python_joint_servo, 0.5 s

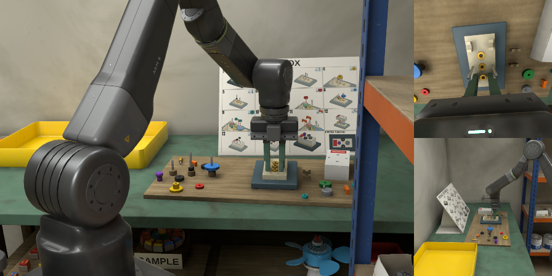R joints -5 47 79 0 54 -24, 607 -15 55, 0 0 -100, 49 -87 0, 22. Torso joints 440. Base. Camera -322 -582 467, 73 61 -30, 63 -77 -4
arm.servo_j([-0.092, 0.818, 1.381, -0.003, 0.940, -0.413])
arm.gripper.move(0.022)
torso.move(0.440)
base.move(0.000, 0.000, 0.000)

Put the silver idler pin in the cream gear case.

arm.servo_j([-0.174, 0.731, 1.416, -0.002, 0.994, -0.192])
